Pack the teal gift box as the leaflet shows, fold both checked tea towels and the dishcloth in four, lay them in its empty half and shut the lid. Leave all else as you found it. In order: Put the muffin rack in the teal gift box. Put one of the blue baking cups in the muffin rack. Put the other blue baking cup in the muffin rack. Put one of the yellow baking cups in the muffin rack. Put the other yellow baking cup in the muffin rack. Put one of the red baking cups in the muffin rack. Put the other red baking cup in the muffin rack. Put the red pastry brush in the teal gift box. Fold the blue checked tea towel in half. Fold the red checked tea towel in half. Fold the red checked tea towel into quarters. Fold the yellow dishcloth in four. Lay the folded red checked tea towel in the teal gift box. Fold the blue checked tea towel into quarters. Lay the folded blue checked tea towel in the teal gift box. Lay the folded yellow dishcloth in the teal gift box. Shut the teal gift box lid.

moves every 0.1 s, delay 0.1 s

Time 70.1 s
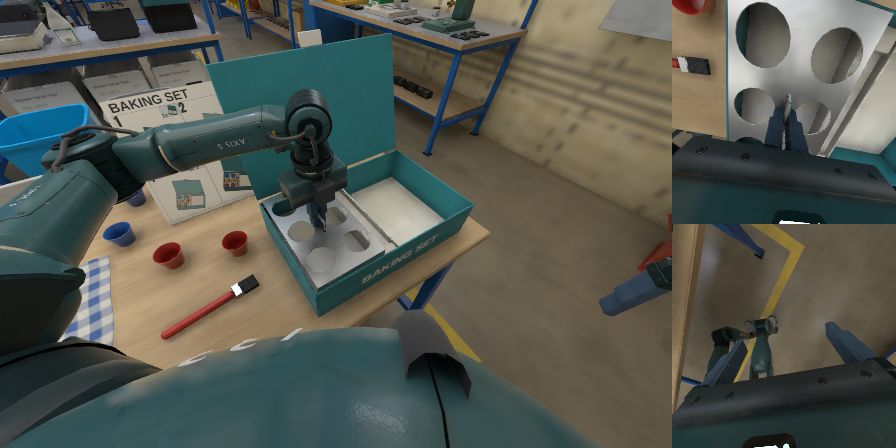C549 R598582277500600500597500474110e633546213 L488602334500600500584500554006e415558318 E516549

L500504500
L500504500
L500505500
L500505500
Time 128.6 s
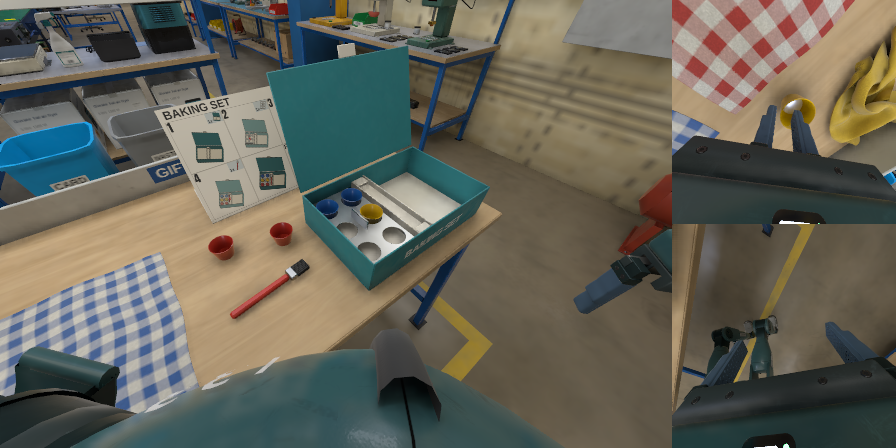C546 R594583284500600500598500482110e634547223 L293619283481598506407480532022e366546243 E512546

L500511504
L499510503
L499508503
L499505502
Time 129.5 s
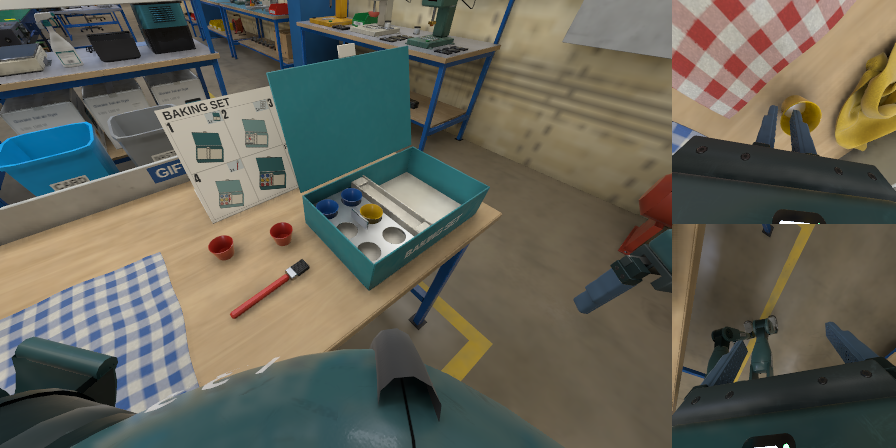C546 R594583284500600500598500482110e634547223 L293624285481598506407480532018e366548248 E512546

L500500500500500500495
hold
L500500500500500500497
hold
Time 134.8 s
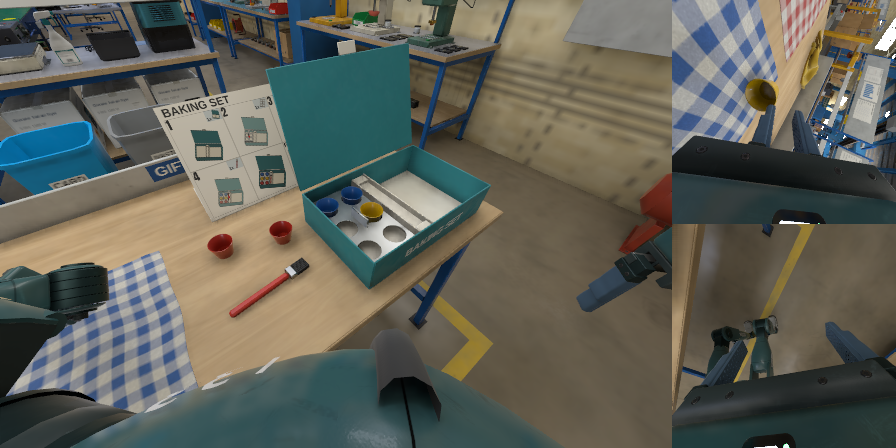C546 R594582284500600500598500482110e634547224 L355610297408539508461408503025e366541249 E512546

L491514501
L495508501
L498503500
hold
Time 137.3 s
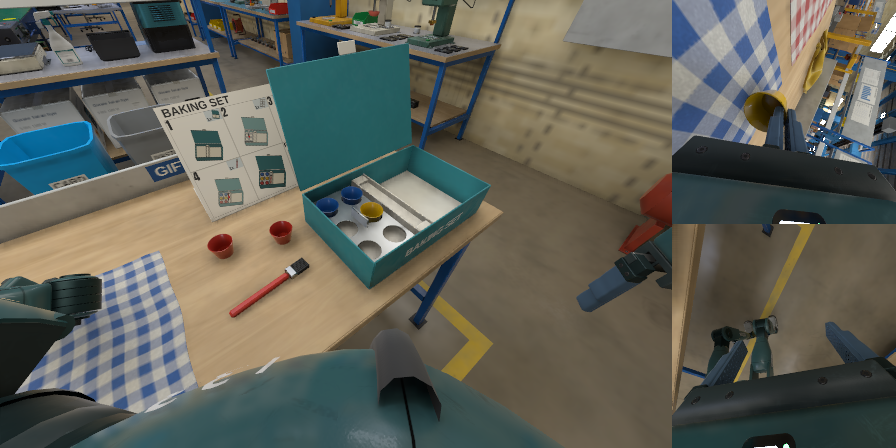C546 R594582284500600500598500482110e634547224 L345617298408539507461408503004e367541251 E512546

hold
L500500500500500500504
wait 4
L500491500
L500482500
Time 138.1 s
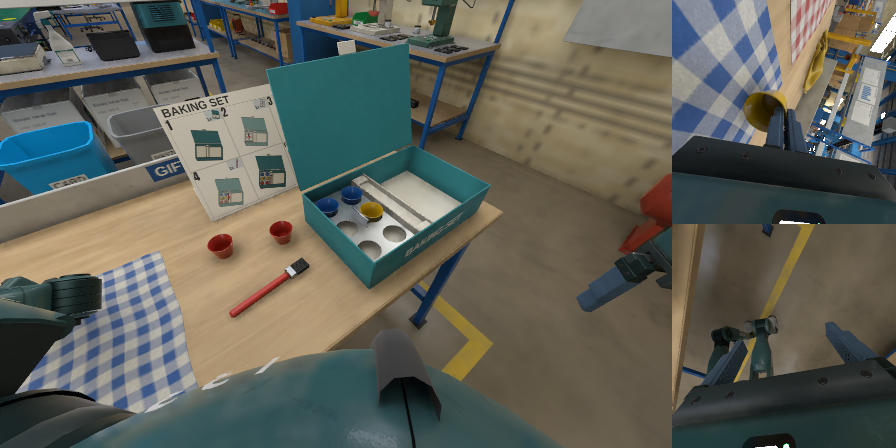C546 R594582284500600500598500482110e634547224 L345617298408539507461408503004e367541251 E512546

L500478500500500499500
L500479500499500497500
L502485501498501492500
L503491501498502488500
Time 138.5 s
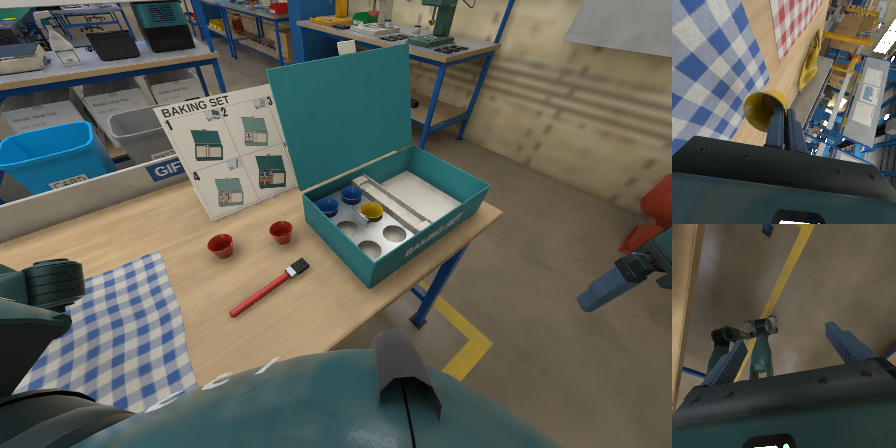C546 R594582284500600500598500481110e634547224 L345607299411545507455411505004e366537242 E512546

L504493501498502486500
L506494501498502486500
L507494502498502486500
L508494503497502486500
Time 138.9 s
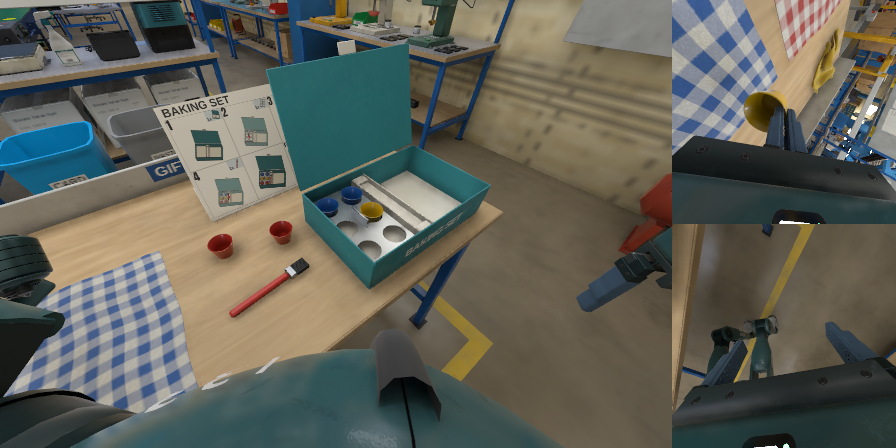C546 R594582284500600500598500482110e634547224 L348605299422563508438422509004e367534233 E512546

L509495503497502486500e502501487
L509496502498502486500e502503487
L510496503498502486500
L512495503497502486500
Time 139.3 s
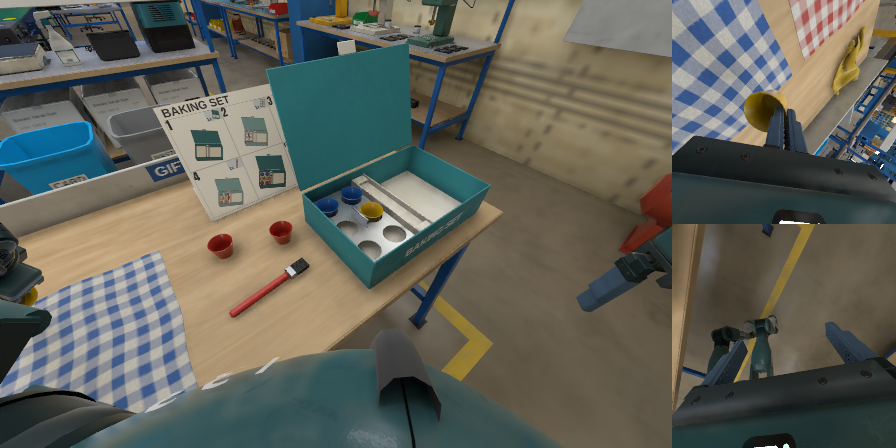C546 R594582284500600500598500482110e634547224 L351603300436576507425435513004e368535229 E512546

L513496504497502486500
L514497504498501487500
L515497505498501487500
L516497505497502486500
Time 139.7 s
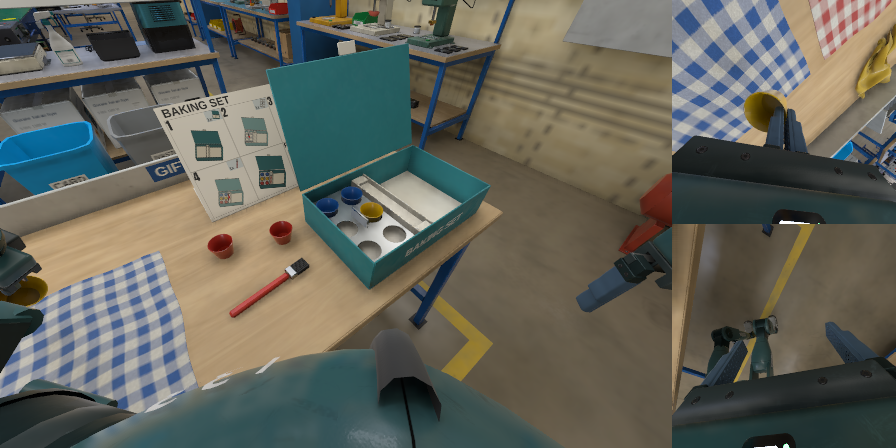C546 R594582284500600500598500482110e634547224 L358601302455589505412455517004e368535227 E512546

L517497505497502486500
L517497505497502486500
L518497506497502486500
L519498506498502486500
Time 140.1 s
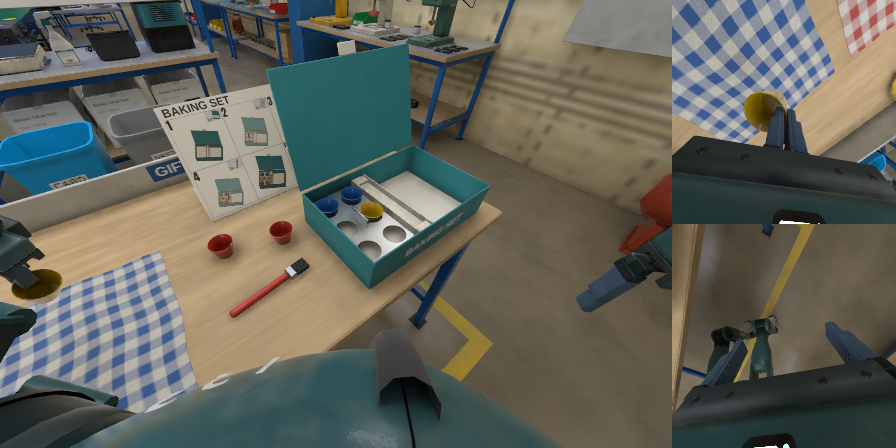C546 R594582284500600500598500482110e634547224 L365600304475597502405476522004e368537230 E512546

L521498506498502486500e498508507
L521498506497501486500
L521499507497501486500
L522499507497502486500
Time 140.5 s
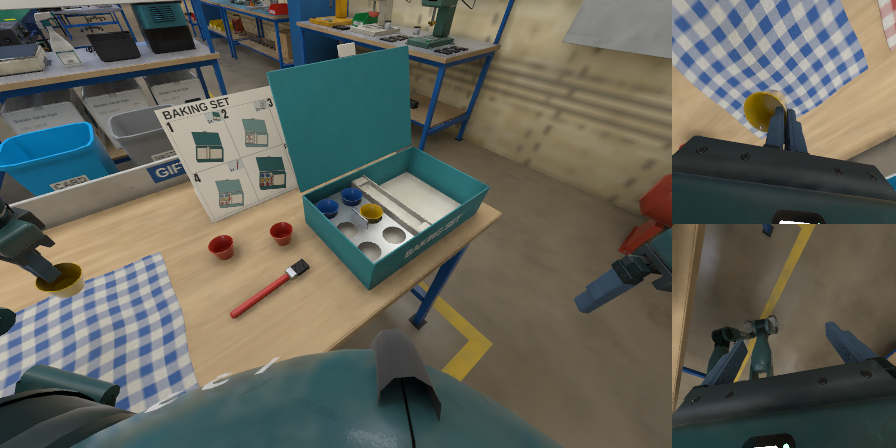C546 R594583284500600500598500482110e634547223 L373600307494600499403494524004e367540232 E512546

L524498508498502486500
L523499508498502487500
L519499506498501490500
L513499504499501493500
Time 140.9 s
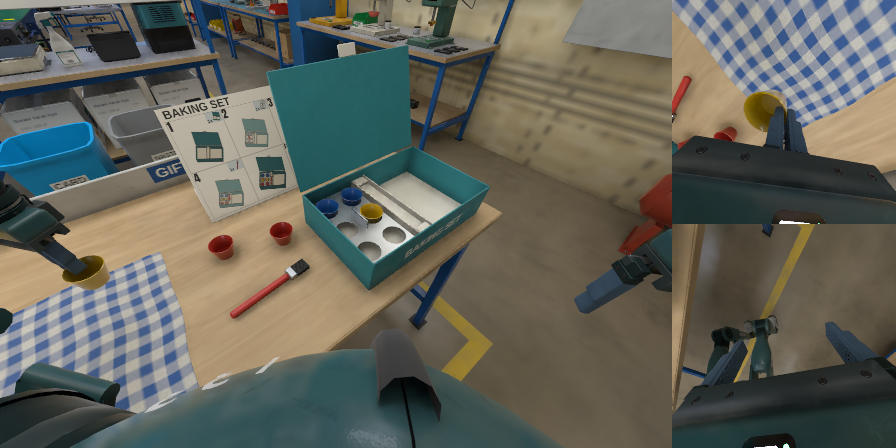C546 R594583284500600500598500482110e634547223 L383600310514599495405514526004e366541238 E512546

L507500502500500496500
L502500501500500498500
hold
hold
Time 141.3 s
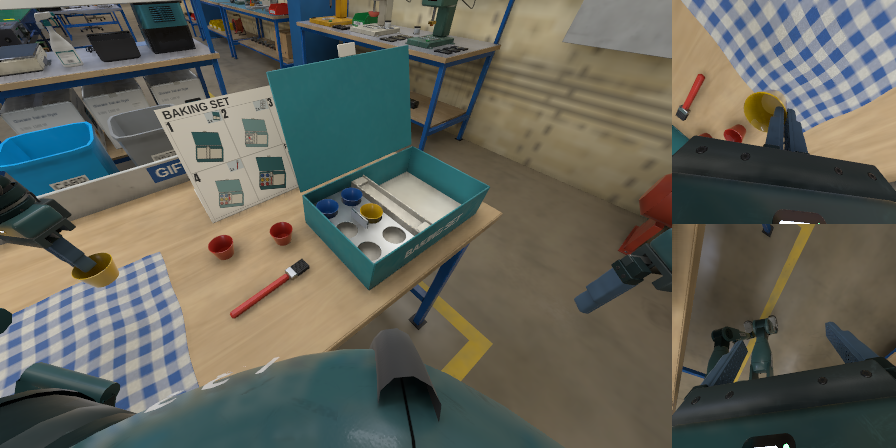C546 R594583284500600500598500482110e634547223 L386600311519598495406520527004e366541239 E512546

L507499502500501500500
L516498505500502500500
L525496508500504500500
L530495510500505499500
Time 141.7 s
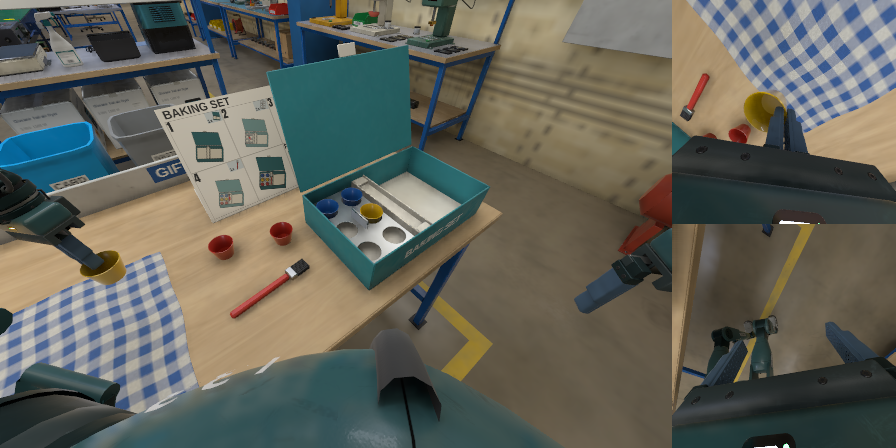C546 R594583284500600500598500482110e634547223 L390599313519598494406520529004e366541241 E512546

L532496511500505499500e501506521
L533496511500505499500
L533495511500505499500
L533495510500506499500
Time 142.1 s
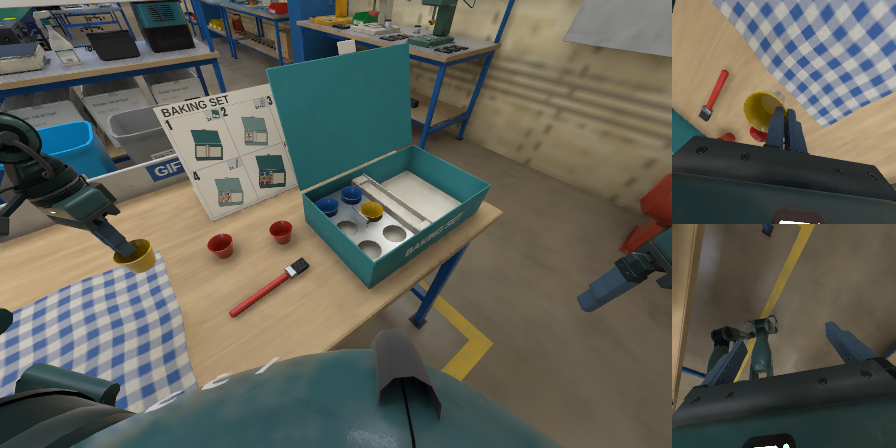C546 R594582284500600500598500481110e634547224 L404596318519598493409521536004e366542250 E512546

L532497510500506499500
L532497511500505499500
L533497512501505499500
L533497511501505500500
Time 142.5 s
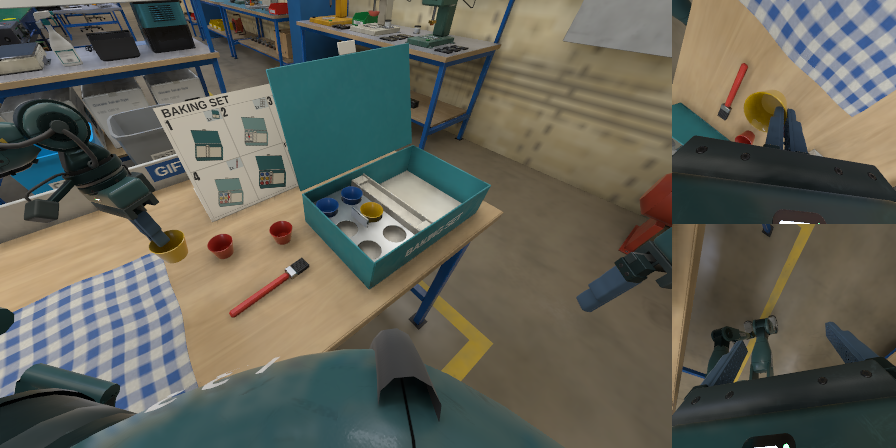C546 R594582284500600500598500482110e634547224 L420594323520598491413521545004e369543265 E512546

L532497511500505500500
L532497512500505499500
L532498512500505499500
L532498511501505499500e514499529
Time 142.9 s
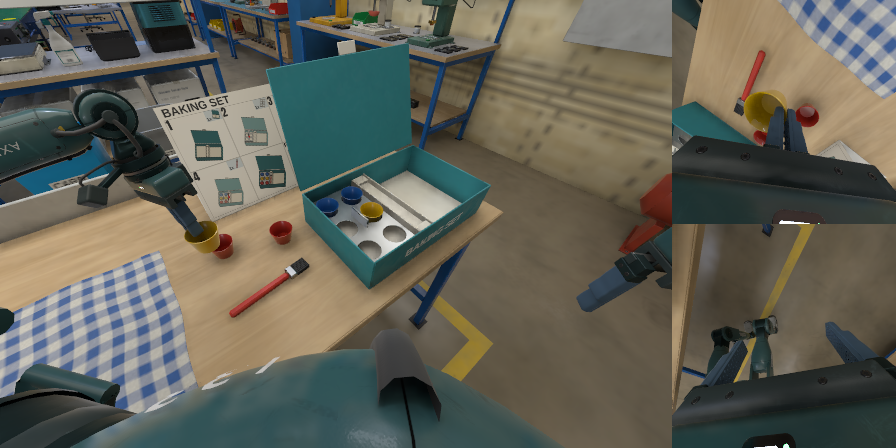C546 R594582284500600500598500482110e634547224 L433593328519598490416522551004e373544274 E512546

L532498511501505499500
L532498512501505499500
L532499512500505499500
L532500512500505499500
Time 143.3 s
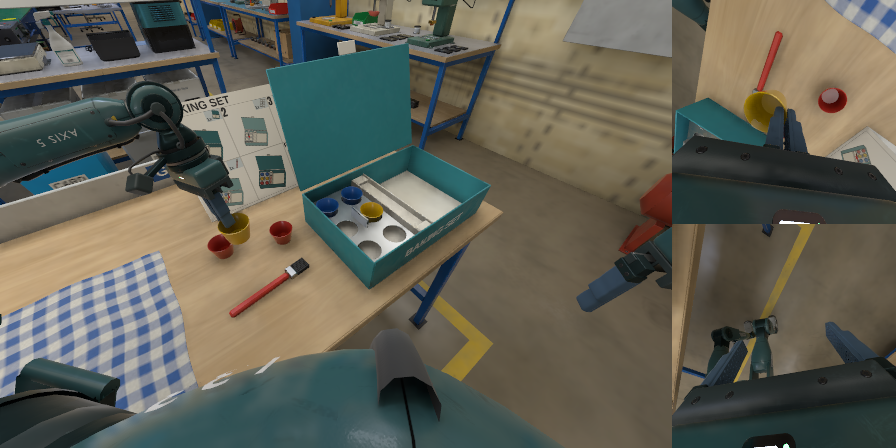C546 R594582284500600500598500482110e634547224 L448593334520597489421522558004e381544290 E512546

L532500512500505499500
L533500512500505499500
L533500512501505500500
L534500513501505500500
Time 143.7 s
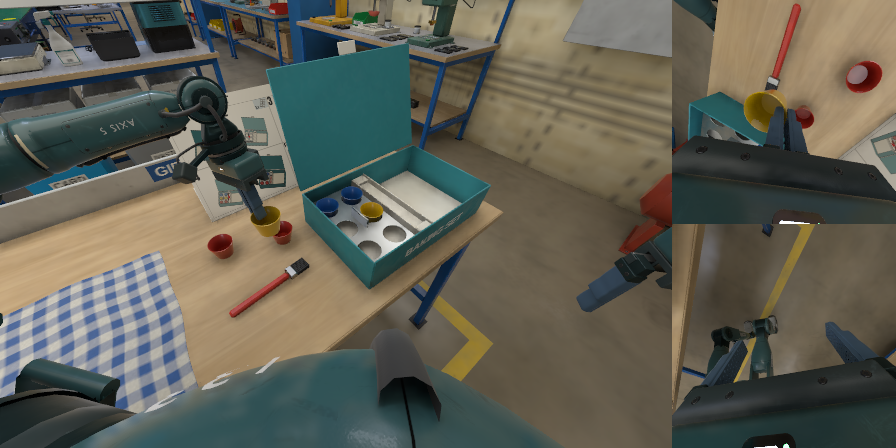C546 R594582284500600500598500482110e634547224 L461593339519597488426523563004e389545299 E512546

L535500513500505500500
L535500513500506499500
L534500513500506499500
L533501513501505500500
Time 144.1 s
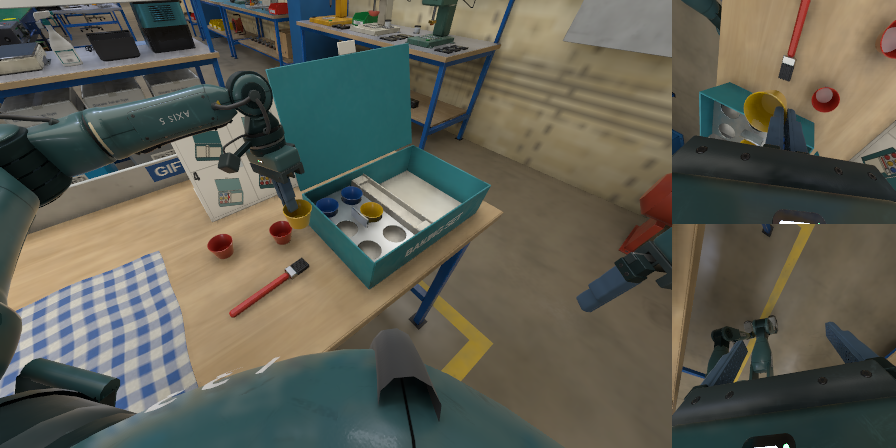C546 R594582284500600500598500481110e634547224 L476593345519597486431523569004e402546309 E512546

L532501513501505500500e531496515
L530501513500505500500
L527501512500505500500
L524504511501504499500
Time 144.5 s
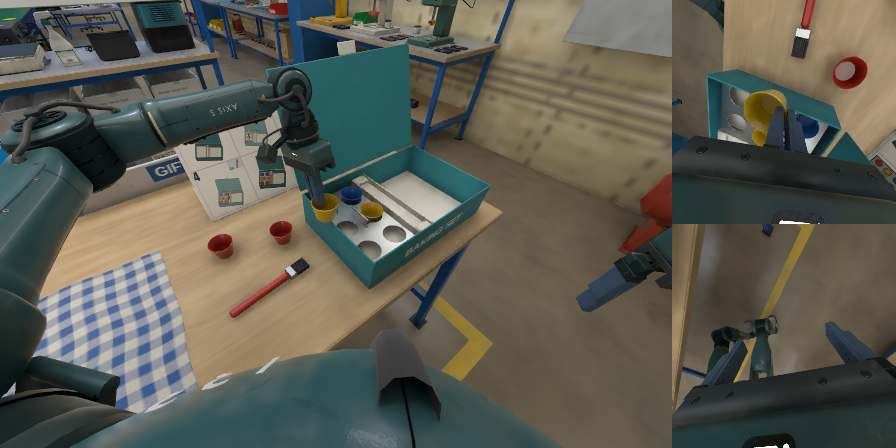C546 R594582284500600500598500482110e634547224 L490593351517597485437523574004e416545316 E512546

L521514510
L518524509500500500500
L513524507
L508518505
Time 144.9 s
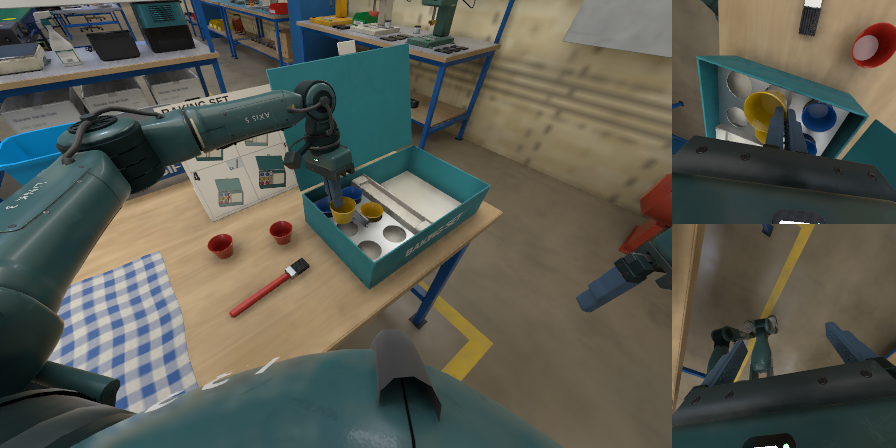C546 R594582284500600500598500482110e634547224 L498601355517597484439523576004e427547319 E512546

L504509503
hold
hold
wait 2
L500503499
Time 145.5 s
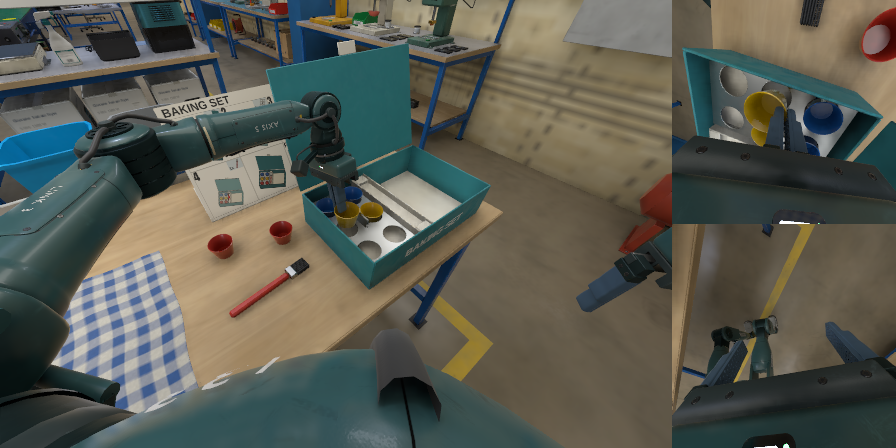C546 R594582284500600500598500482110e634547224 L500604356517597485439523576004e430550320 E512546

L500507498
L500511497
L500512498
L500514499
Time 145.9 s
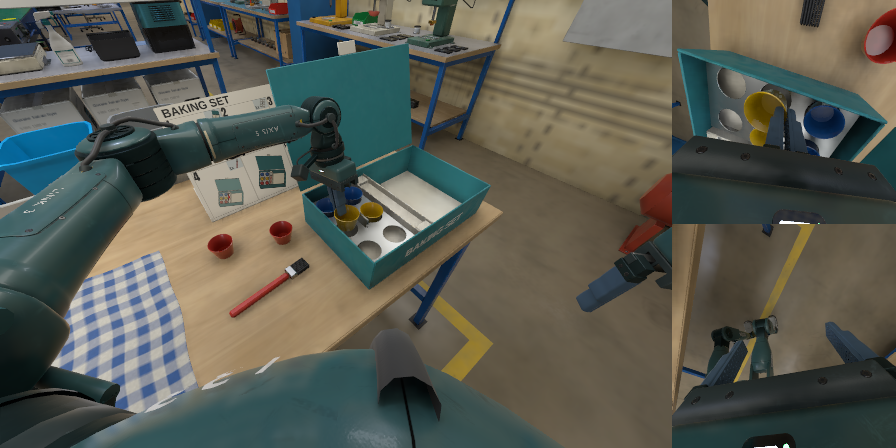C546 R594582284500600500598500482110e634547224 L500607355517597485439523576004e429552320 E512546

L500514500
L500511500
L500507500
hold
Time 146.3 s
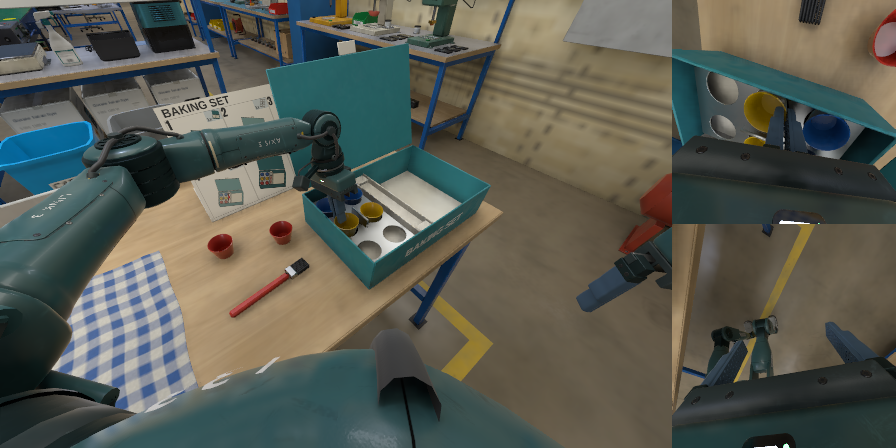C546 R594582284500600500598500481110e634547224 L500613355517597485439523576004e430554319 E512546

L500501500
hold
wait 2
L500501500
L500503500
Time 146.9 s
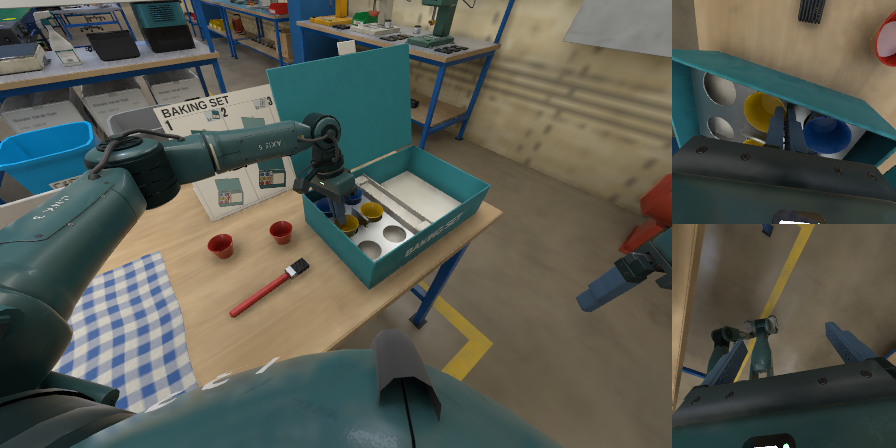C546 R594582284500600500598500482110e634547224 L500613355517597485439523576004e430554319 E512546

L500504500
L500500500
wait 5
L500500500500500500510
L500500500500500500509
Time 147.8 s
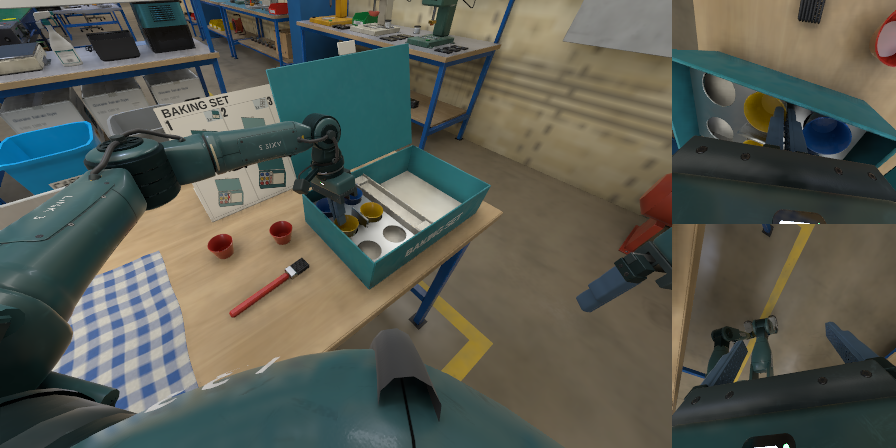C546 R594582284500600500598500482110e634547224 L500614355517597485439523576004e430554319 E512546

hold
hold
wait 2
L500488500
L500475500
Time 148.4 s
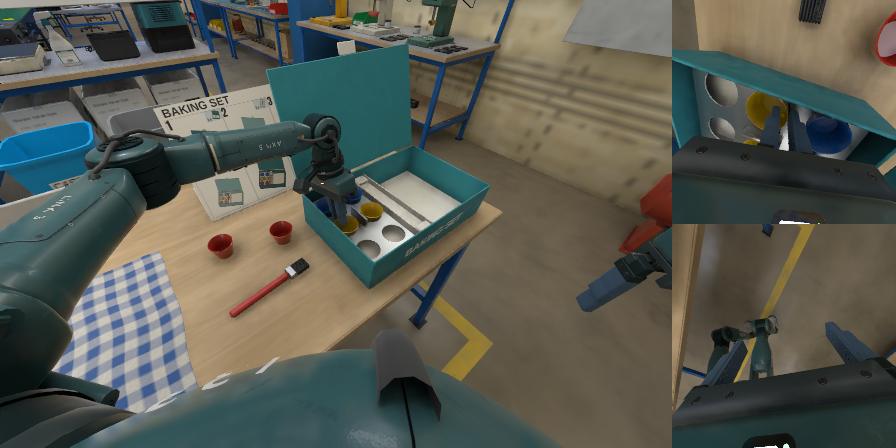C546 R594582284500600500598500482110e634547224 L500613355517597484439523576013e429553319 E512546

L500465500
L499465499500500500503
L495476498
L488490496500501501500
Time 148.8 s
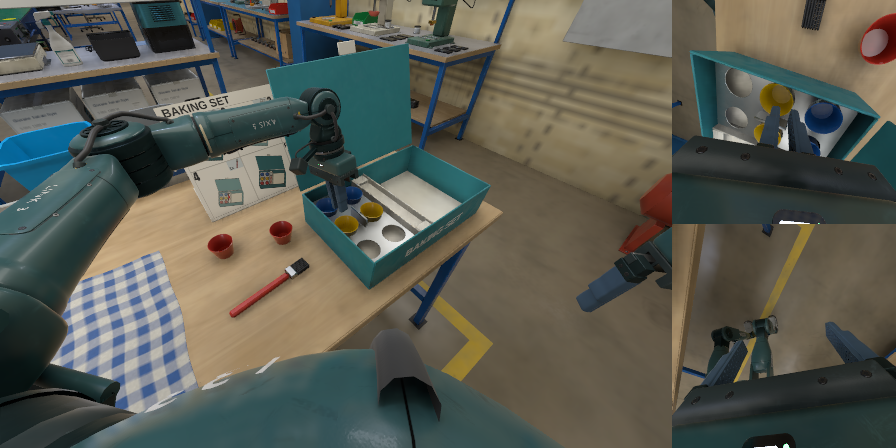C546 R594582284500600500598500482110e634547224 L499600355517597485439522576016e429548320 E512546

L476497492500501502500
L465498489500500502505
L456499487
L451499486499500501500
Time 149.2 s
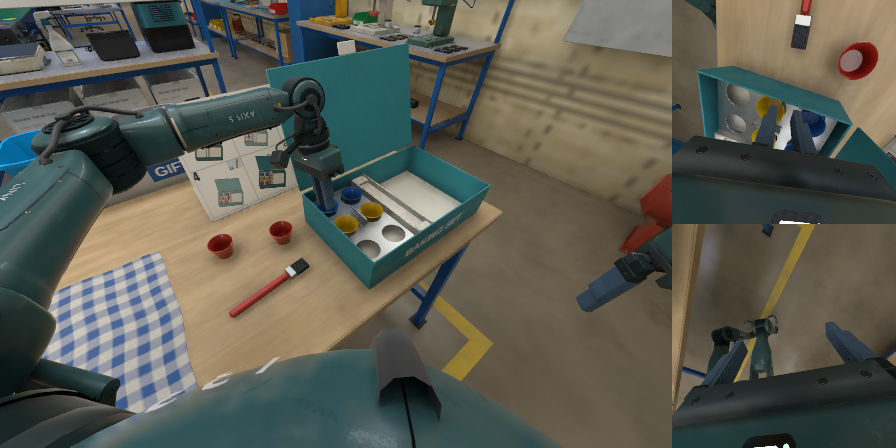C546 R594582284500600500598500482110e634547224 L490597352515598485439521576021e419547317 E512546

L449499487499500502500
L449499488500500502503
L453501492
L457502496
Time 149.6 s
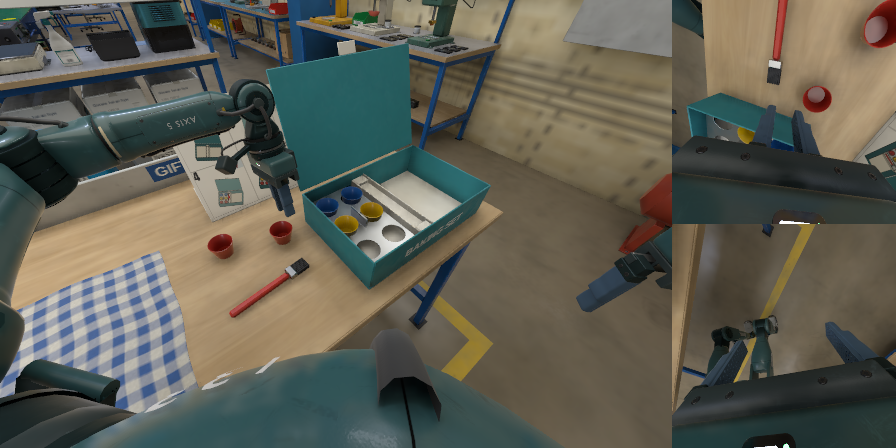C546 R594582284500600500598500482110e634547224 L465597345513598485438519576024e397547306 E512546

L457504499
L456507502
L455511504
L456513506
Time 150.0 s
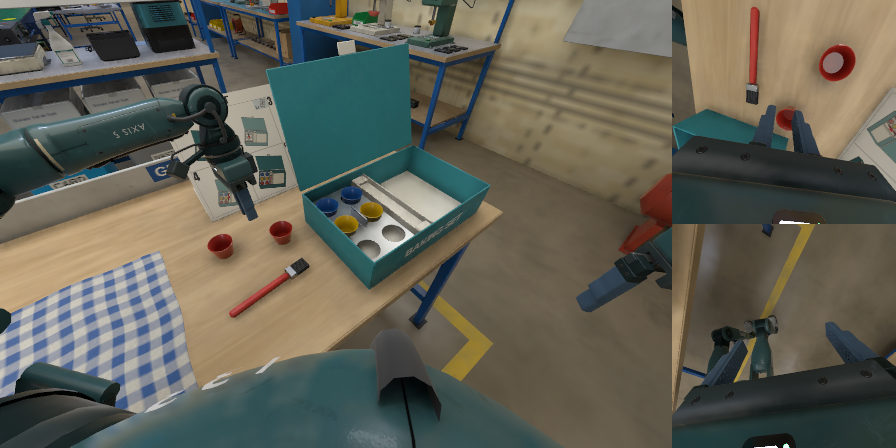C546 R594582284500600500598500481110e634547224 L446599345513598485438520576024e387547297 E512546

L459516506e487498486
L463518506500500501503e490500488
L470521505e493504491
L477525503
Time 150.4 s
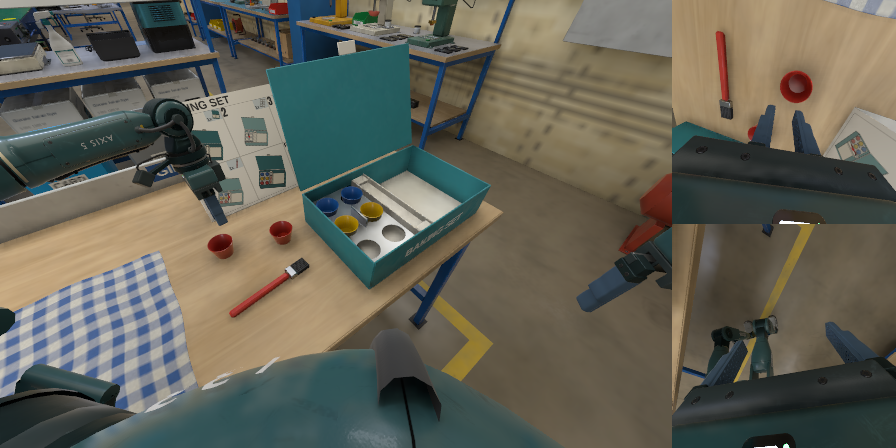C546 R594582284500600500598500481110e634547224 L431605347513598484438520576027e383547292 E512546

L485524502
L492519501
L497511501
L500504501501500500500
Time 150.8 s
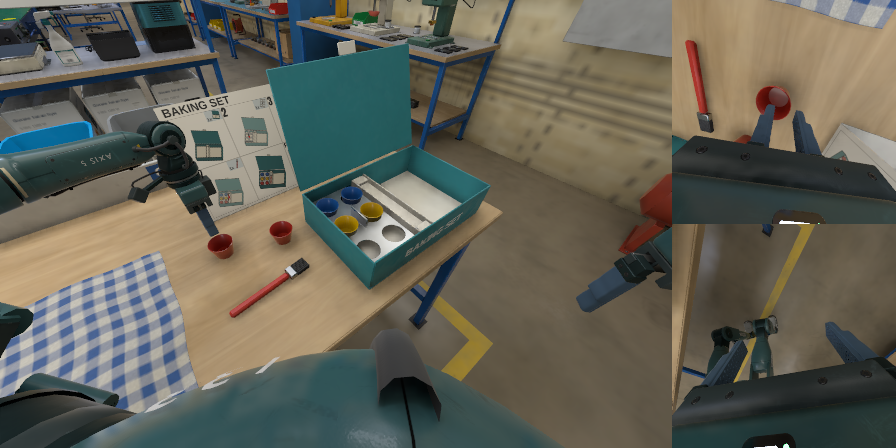C546 R594582284500600500598500482110e634547224 L423615347512598484438520576027e382550290 E512546

hold
hold
L500502500500500500497
L501505500500500500495
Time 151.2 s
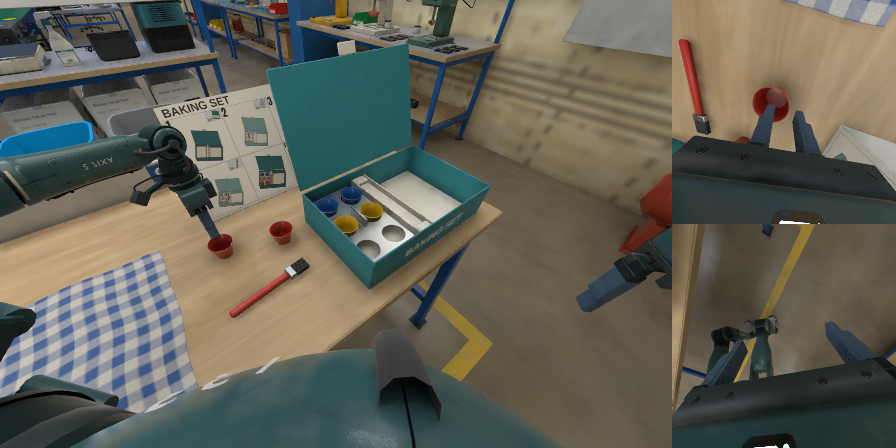C546 R594582284500600500598500481110e634547224 L423616348512598485438520576027e382550290 E512546

L501509501
L501511501500500500497
L501512501
L501512501
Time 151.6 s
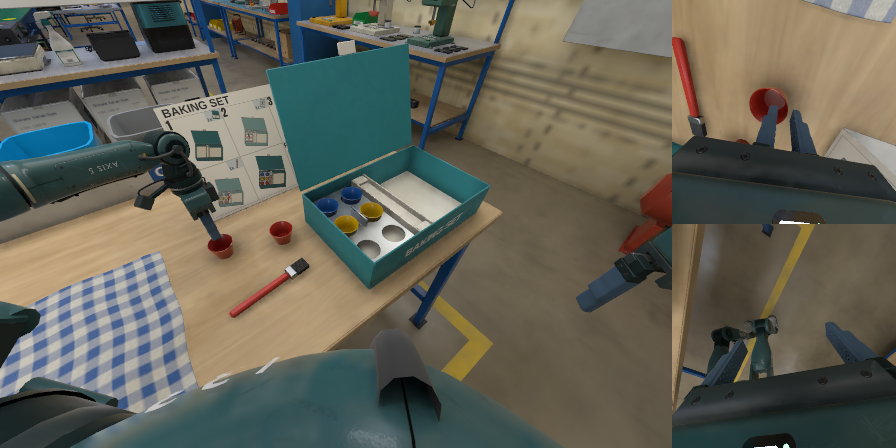C546 R594582284500600500598500482110e634547224 L424620348512598485438520576019e383551291 E512546

L500510501
L500506501
L500503500
hold
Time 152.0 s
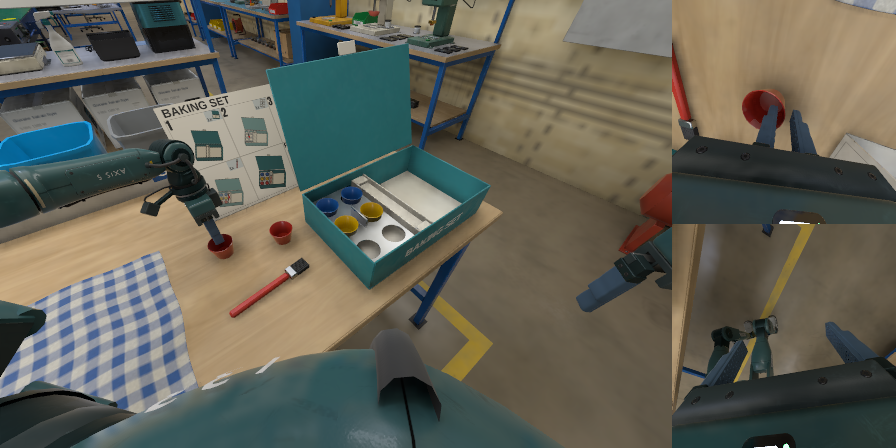C546 R594582284500600500598500482110e634547224 L424624348512598485438520576019e383553292 E512546

hold
hold
L501500500500500500494
hold
L500500500500500500495
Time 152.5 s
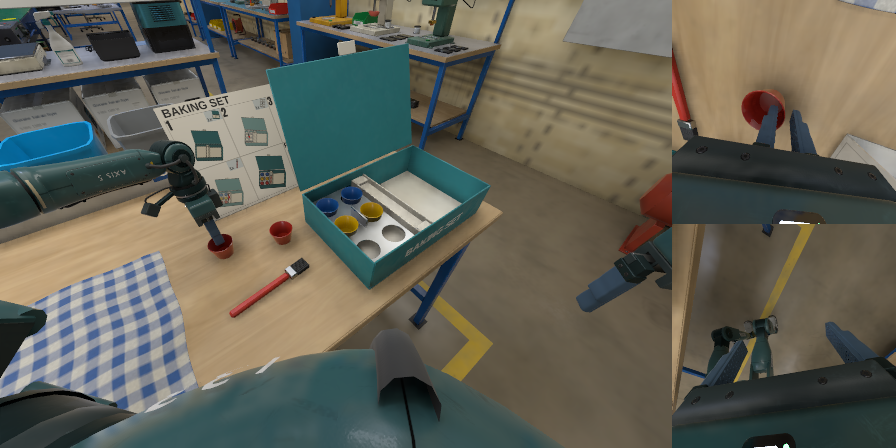C546 R594582284500600500598500482110e634547224 L424624348512598485438520576014e383553292 E512546

hold
L500500500500500500497
hold
L500500500500500500497
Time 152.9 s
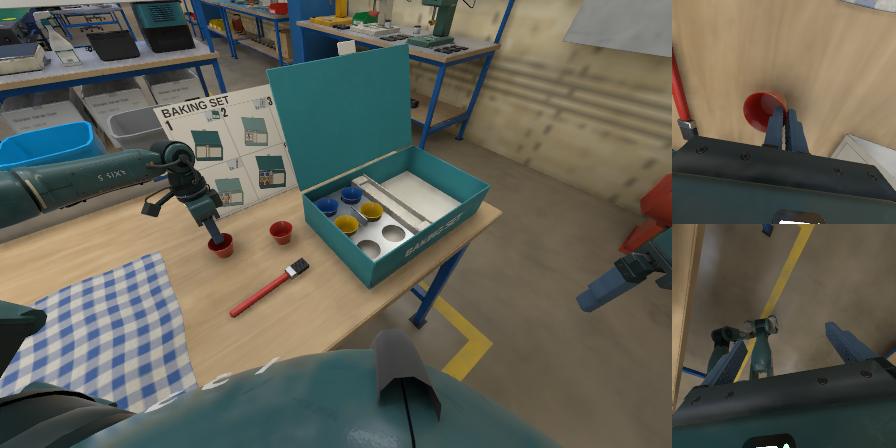C546 R594582284500600500598500482110e634547224 L424624348512598485438520576005e383553292 E512546

hold
hold
L500500500500500500504
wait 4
L500491500
L500480500
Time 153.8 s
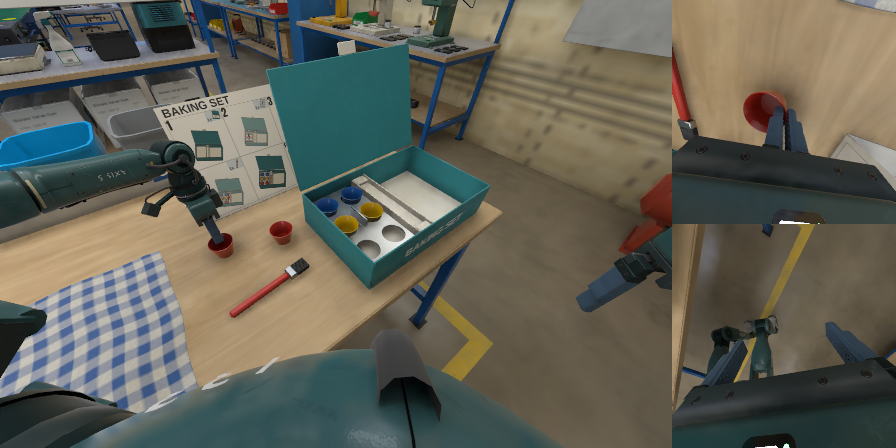C546 R594582284500600500598500482110e634547224 L424624348512598485438520576005e383552291 E512546

L500472500
L501470500
L504474499
L509478498
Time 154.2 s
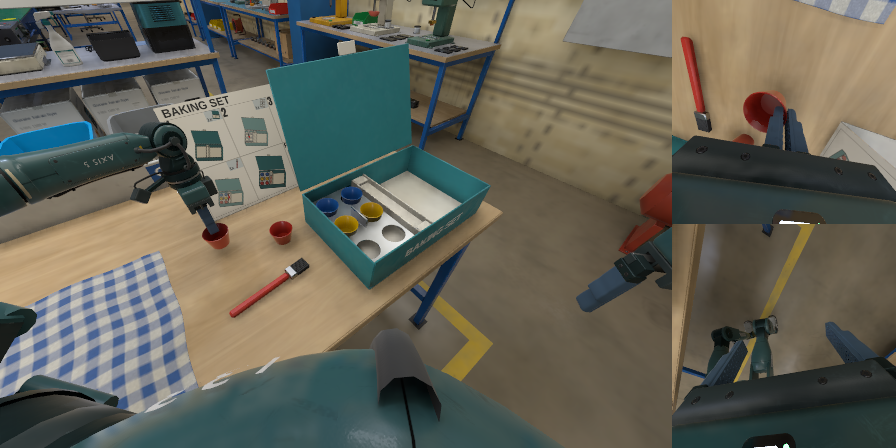C546 R594582284500600500598500482110e634547224 L424614348512598485438519576005e382550291 E512546

L516480496
L523481494
L528482494499500500500
L532483493e508494510
